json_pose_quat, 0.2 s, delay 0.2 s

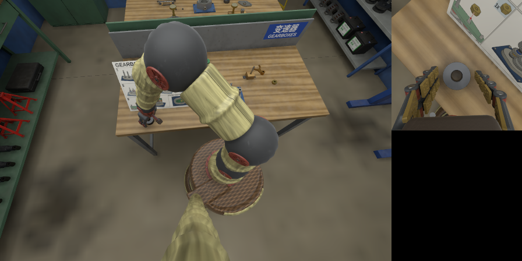R 504 239 37, 30 15 -94, 46 -89 0, 74. Camera 25 167 841, 32 -17 -93, -47 -88 0
{"arm": {"position": [0.504, 0.239, 0.037], "rotation": [0.038, -0.958, -0.233, -0.164], "gripper": 0.074}}

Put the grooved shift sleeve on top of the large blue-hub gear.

{"arm": {"position": [0.504, 0.239, 0.033], "rotation": [0.039, -0.958, -0.233, -0.164], "gripper": 0.034}}
